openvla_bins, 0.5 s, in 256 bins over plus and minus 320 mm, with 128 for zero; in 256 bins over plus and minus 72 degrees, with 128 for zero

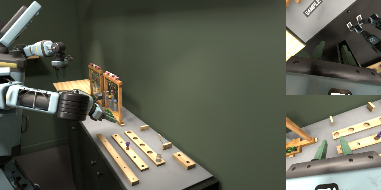R -160 127 1159, 75 43 50, 39 31 -87, 38. L -575 -123 1539, -1 96 29, -35 27 -90, 51. Base. Camera 602, 1 -95 -31

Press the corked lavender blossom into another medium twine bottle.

143 156 87 127 135 130 88 128 128 128 128 128 128 117 128 128 128
